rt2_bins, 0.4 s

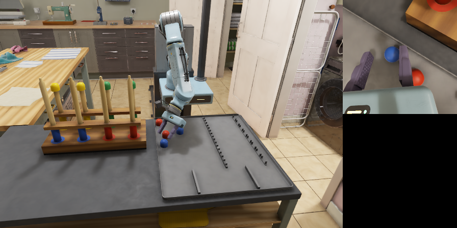R 636 -156 926, 48 -56 -67, -76 -65 0, 47. Base. Camera 1456 -220 1478, -86 11 -49, 12 99 1

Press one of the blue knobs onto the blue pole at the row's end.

0 130 130 101 128 128 130 88 128 128 128
